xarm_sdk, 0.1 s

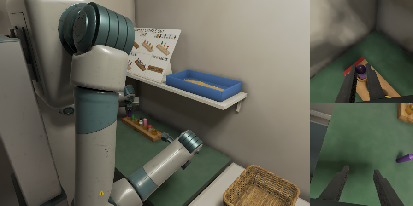R 336 -213 97, 18 47 -87, 98 1 20, 59. L 543 383 92, 33 51 -79, 83 -55 -1, 21. Base. Camera -149 -649 705, 61 68 -41, 74 -67 0
right.set_servo_cartesian([336.4, -212.8, 96.7, 166.7, -27.2, 96.5])
right.set_gripper_position(391)
left.set_servo_cartesian([542.7, 382.5, 91.9, -179.6, -37.8, 56.4])
left.set_gripper_position(138)
base.move(0.0, 0.0, 0.0)

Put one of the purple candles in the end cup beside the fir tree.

right.set_servo_cartesian([335.9, -212.9, 96.8, 166.7, -27.2, 96.5])
left.set_servo_cartesian([542.4, 382.4, 92.1, -179.6, -37.8, 56.4])
left.set_gripper_position(102)
base.move(-0.1, 0.0, 0.0)
